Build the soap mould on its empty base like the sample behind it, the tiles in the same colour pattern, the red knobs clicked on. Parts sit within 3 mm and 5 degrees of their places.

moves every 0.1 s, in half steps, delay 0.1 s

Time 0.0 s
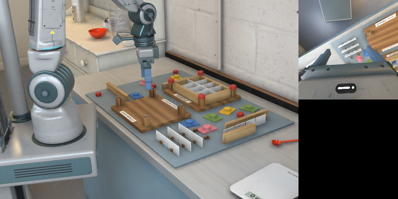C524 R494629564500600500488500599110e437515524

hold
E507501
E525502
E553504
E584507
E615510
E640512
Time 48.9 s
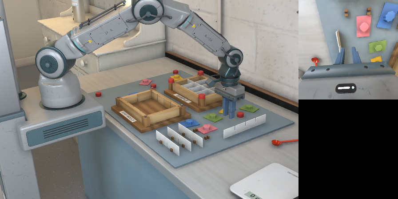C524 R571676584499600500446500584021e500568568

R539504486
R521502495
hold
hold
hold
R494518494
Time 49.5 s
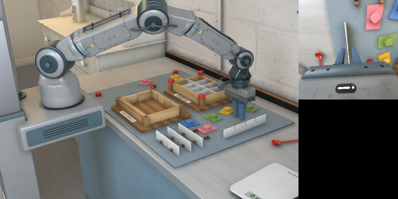C524 R576677582500600500446500584021e502572568

R492538487
R492552487
R498548493502500501500
R500534500
R500516500500500500500
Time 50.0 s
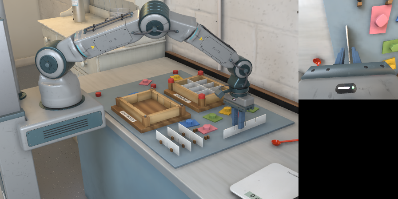C524 R575686580500600500446500584021e504578567

R500504500
hold
hold
R500500500500500500479
hold
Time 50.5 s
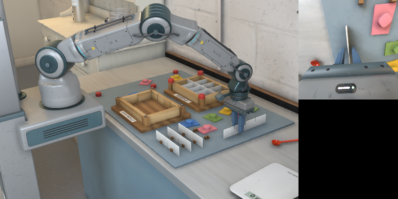C524 R575688580500600500446500584021e504578567

hold
hold
hold
hold
R499482502
R497462501
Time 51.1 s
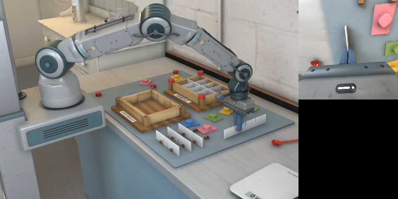C524 R575687580500600500446500584002e503578567

R495438502500498500500
R490430505500494500500
R468434518500482500500
R440448532500466500500
R413464548500452500500
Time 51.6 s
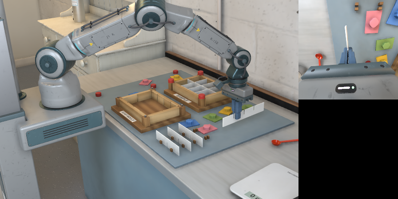C524 R571673583500600500439500579002e497564567

R399478558499442502500e456432497
R391486563499438502500
R390488561499438502500
R389486563500438500500
R391486563500438500500
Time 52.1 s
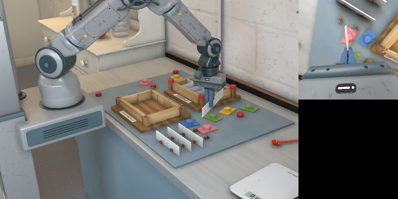C524 R545667597500600500408500539002e486547568

R391486563502438501500
R392486562499438502500
R392486562499438502500e467466516
R392488562499438502500
R395492558500440500500
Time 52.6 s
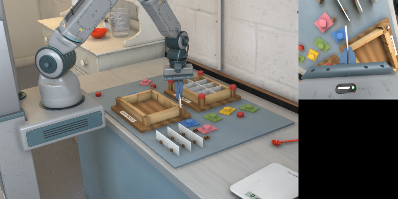C524 R518664614500600500401500486002e477537573

R402500555500444500500
R425520544501458503500
R452538528501472503500
R476544513
R490534505500496500500
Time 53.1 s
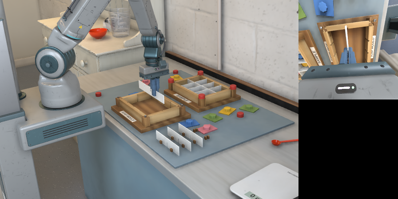C524 R499668625500600500414500450002e477537581

R497518501
hold
hold
hold
R500504500
R499510502
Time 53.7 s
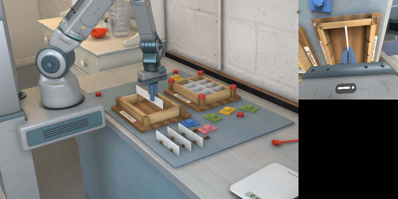C524 R498671625500600500414500449002e478538583

R499514502
R499514502
R500516500
R500516500
hold
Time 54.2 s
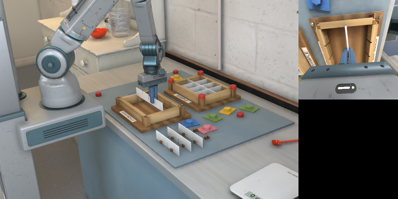C524 R498675625500600500414500449002e481540585

R500504500
R500500500
hold
hold
R500516500
R500532500
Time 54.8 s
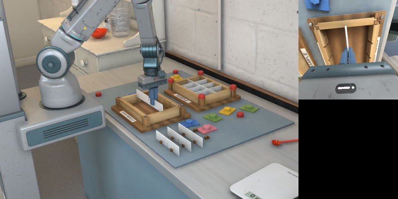C524 R498676625500600500414500449002e482541586

R500538500
R500530500
R500518500
hold
hold
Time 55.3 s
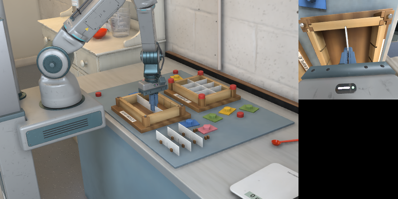C524 R498683625500600500414500449002e485544590

R500504500500500500515
R500502500
hold
R500498500
hold
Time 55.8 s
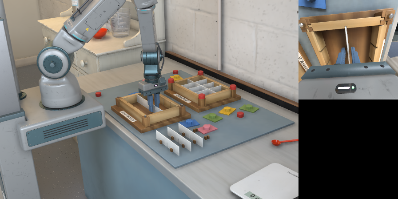C524 R498683625500600500414500449017e485544590

hold
hold
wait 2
R500480500
R500456500
R504434495e467466450
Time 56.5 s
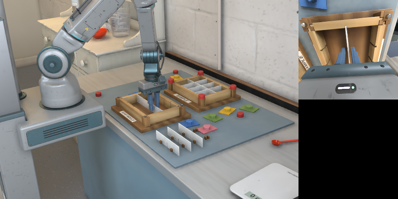C524 R498679625500600500414500449017e482542587

R510430482
R529450453
R551478422500500500504
R567504400
R573516390
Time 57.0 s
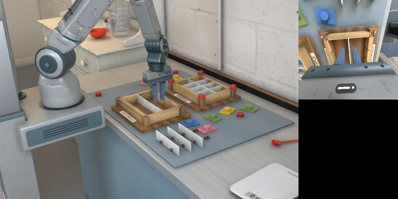C524 R507669612500600500414500449021e477538571

R573522388
R573520388e512538417
R573520388
R569520393
R560518407
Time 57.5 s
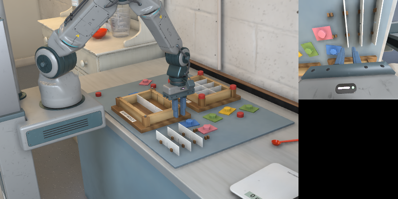C524 R525674583500600500414500449021e480547550

R550514424
R536510447
R523506466
R512502483
hold
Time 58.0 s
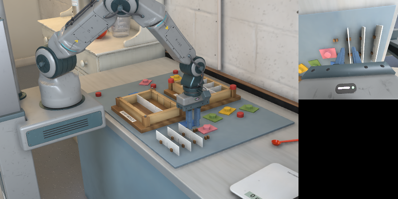C524 R533677570500600500414500449021e480553543

R500500500500498500500
hold
hold
hold
R496518501
R494536500500502500500
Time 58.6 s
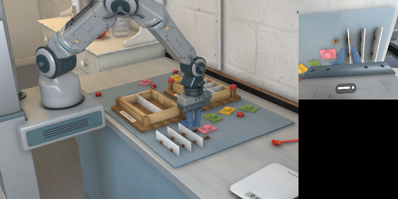C524 R533677570500600500414500449021e481553543

R494550500
R498546499
R498532499
R500516500
hold
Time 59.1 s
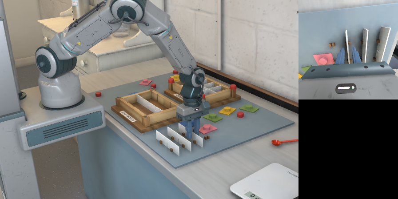C524 R532687570500600500414500449021e485558544

hold
hold
R500498500500500500479
hold
R500500500
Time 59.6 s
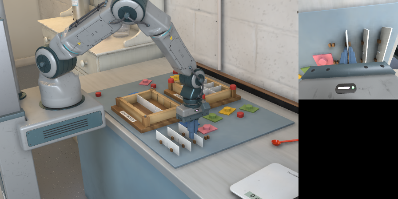C524 R532687570500600500414500449002e485558544

hold
hold
hold
R500482500
R499462502e480480491
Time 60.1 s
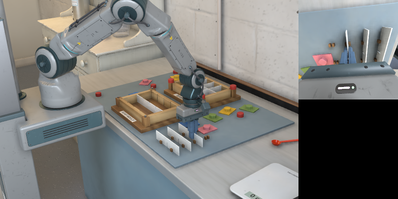C524 R532686570500600500414500449002e485558544

R495442507500506500500
R488436515500514500500
R472448537500532500500
R456466559500550500500
R448480571500564500500
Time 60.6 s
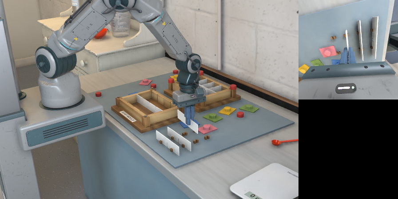C524 R527674577500600500405500468002e478547549

R445484572500566500500
R444486574502568501500
R444486574502568501500
R444486574499568502500
R444486574499566502500
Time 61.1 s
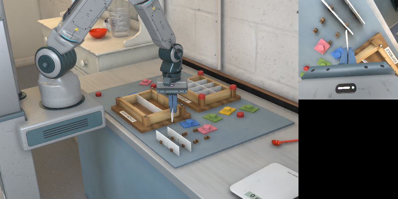C524 R514670596500600500404500526002e475536569

R444486574500566500500
R445486572502568501500
R448486571502566501500
R451490568500562500500
R457502557500552500500
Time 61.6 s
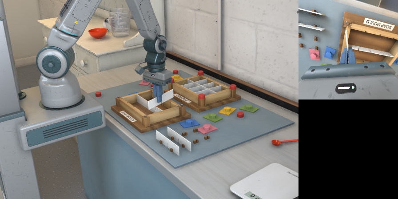C524 R500666614500600500433500574002e467530588

R467516546500540500500
R481524525501524503500
R492526510
R497516501500502500500
R500506500
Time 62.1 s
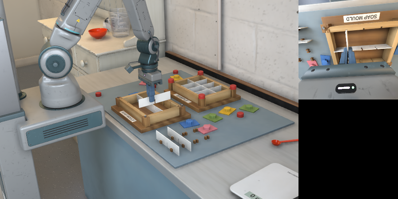C524 R496671620500600500449500586002e469531597

hold
hold
hold
R503506499
R503512499
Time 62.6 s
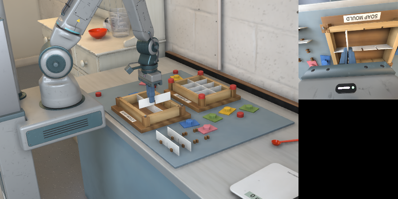C524 R496672620500600500449500586002e469532597

R503516499
R503514499
R500516500
R500516500
hold
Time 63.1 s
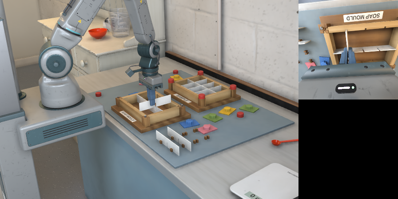C524 R496676620500600500449500586002e472534599

R500504500
hold
hold
hold
R500516500
R500532500
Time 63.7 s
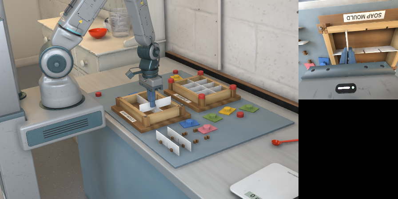C524 R496676620500600500449500586002e473535600

R500538500
R500530500
R500518500
hold
hold
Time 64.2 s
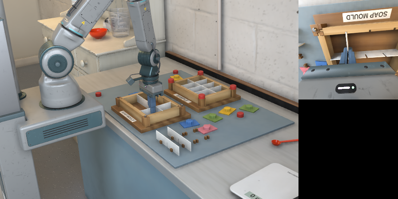C524 R496683620500600499449500586002e477539604

R500504500500502500515
R500500500
hold
hold
hold
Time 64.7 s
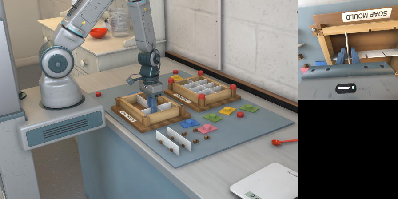C524 R496683620500600499450500586017e476539604

hold
hold
hold
R500482500
R500462500e480474467
R501440496
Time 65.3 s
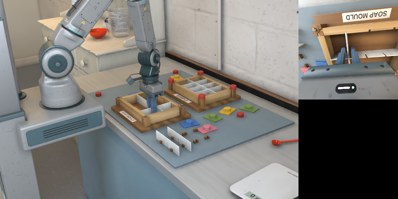C524 R496681620500600499449500586017e474537601

R503432491500506500500
R513444475500524500500
R520466456500544500504
R530492438500558500500
R533508431500564500500
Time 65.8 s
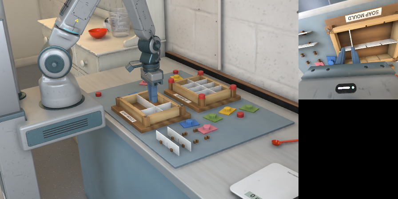C524 R499668614500600499468501595021e467530591

R533516429502566501500
R533516429500568500500
R534514427500568500500
R533516429500568500500
R533516429500568500500
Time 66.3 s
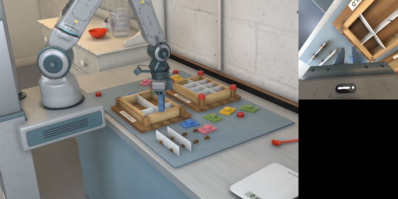C524 R507672596500600500526500597021e472533585

R533514429501566498500
R532514433501564498500
R531514435500562500500
R526512443500554500500
R522508455500542500500
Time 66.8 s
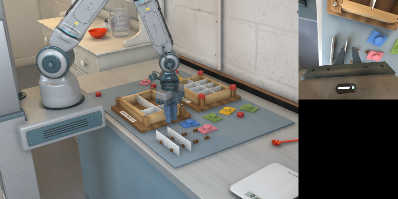C524 R515676578500600500574500567021e477537579

R513506469500530500500
R510504478500520500500
R506502489498510499500
hold
hold
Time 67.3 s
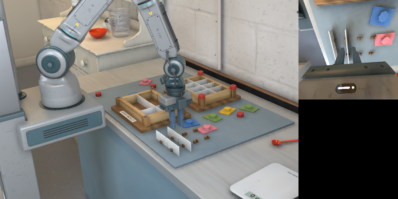C524 R518677572500600500586500551021e479539578

hold
hold
R498520499
R497538497
R495550496
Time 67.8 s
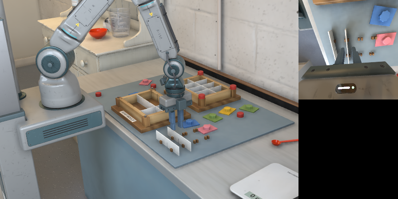C524 R517680572500600500586500551021e481541578

R497546497
R496532499
R500516500
hold
hold
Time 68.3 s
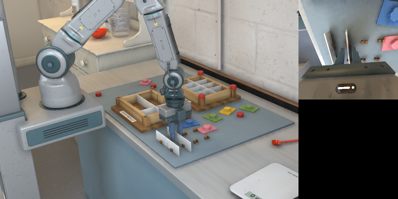C524 R517687571500600500586500551021e486546577

R500500500500500500479
hold
hold
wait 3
R498480499
R497460501
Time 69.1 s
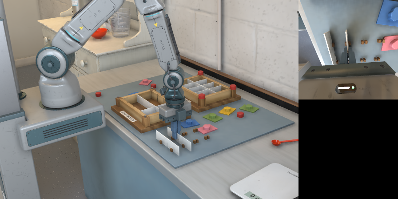C524 R517687571500600500586500551002e485545577

R497438503500498500500e458458498
R494432511500494500500
R484440535500478500500
R469458563500460500500
R456478589499444502500
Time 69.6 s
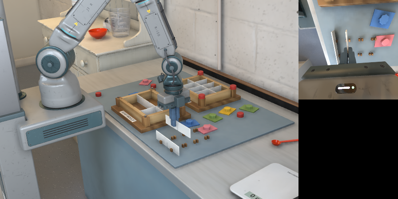C524 R515673576500600500580500559002e474534580

R450492601499436502500
R448500607500432500500
R447502609502432501500
R445502608502432501500
R448502607500432500500
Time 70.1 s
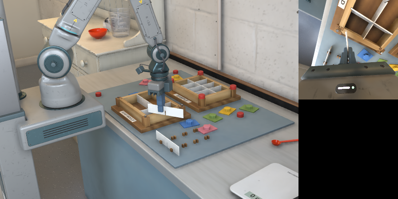C524 R502671602500600500536500593002e469531593

R447500609500432500500
R448500607500432500500
R449500603500434500500
R451500597500438500500
R458500585500446500500
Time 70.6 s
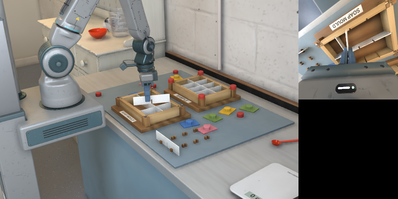C524 R489671628500600499478501597002e464531607

R465500568502456501500
R476500549502470501500e502506513
R484500533500480500500e504506508
R493500514500490500500e501504503
Re499502502
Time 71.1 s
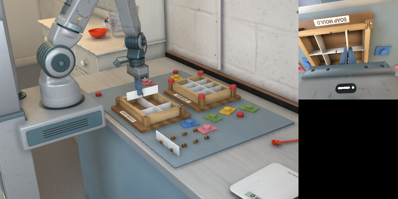C524 R483671642501600500449501586002e463532612

hold
hold
R500500500
hold
R501502503
R503506503
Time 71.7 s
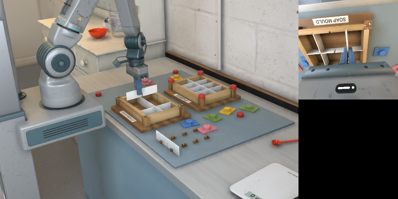C524 R483671643500600500449500586002e463532612

R503508503
R502508501
R500510500
R500512500
R500516500
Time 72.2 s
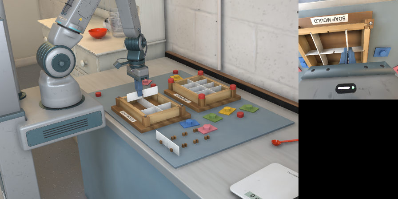C524 R483674643500600500449500586002e465533614

R500516500
hold
R500504500
hold
hold
R500516500
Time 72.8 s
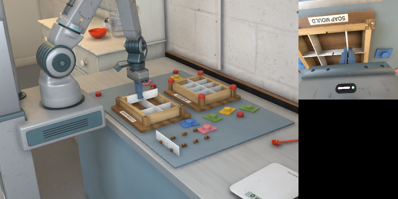C524 R483676643500600500449500586002e466535616

R500532500
R502538501
R502532501
R500518500
hold
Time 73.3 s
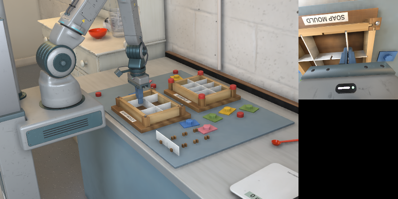C524 R483683643500600500449500586002e469540621

hold
R500504500500500500515
R500500500
hold
hold
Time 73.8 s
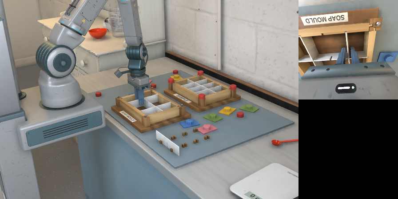C524 R483683643500600500449500586017e469540621

hold
hold
hold
hold
R500482500
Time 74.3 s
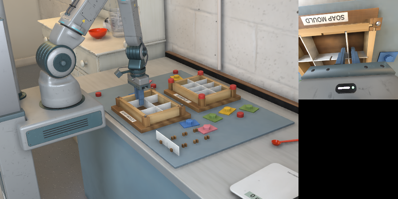C524 R483683643500600500449500586017e468540621

R501462498
R500440494500502500500
R502432488500508500500
R511444462500524500500
R521466429500540500504
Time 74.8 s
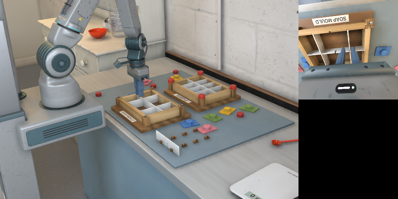C524 R484670640501600500455500589017e462530610

R530492402500556500500
R535508389500564500500
R536516385500568500500
R535516383500568500500
R535514383500568500500
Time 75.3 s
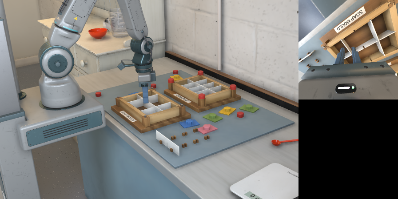C524 R492671613500600500508500600021e465529598

R535514383500568500500
R537514384500568500500
R534516385500568500500
R533514387500566500500
R533514393500562500500
